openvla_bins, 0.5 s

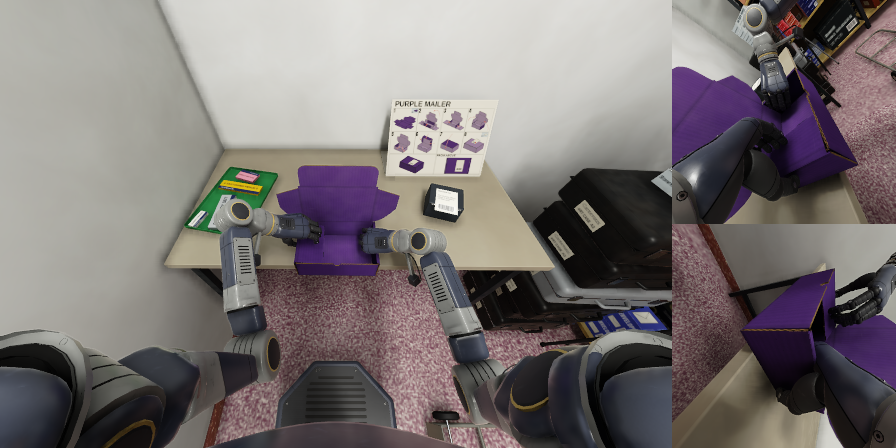R 125 68 759, 7 1 100, -100 7 7, 6, tips 12 38 123, 20 61 123, 4 59 125, -12 58 122, -28 65 109. L -101 56 695, 10 40 91, -98 20 2, 51, tips 16 -19 124, 21 -84 126, 4 -86 125, -12 -86 121, -28 -88 109. Base. Head 0 52. Camera 1459, 0 -62 -79

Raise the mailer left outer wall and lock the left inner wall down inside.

128 128 128 128 128 128 0 128 128 128 128 128 128 128 128 128 128 128 128 128 128 128 128 126 149 181 120 158 133 127 140 130 129 125 128 128 131 129 128 132 128 128 133 128 128 128 128 128 128
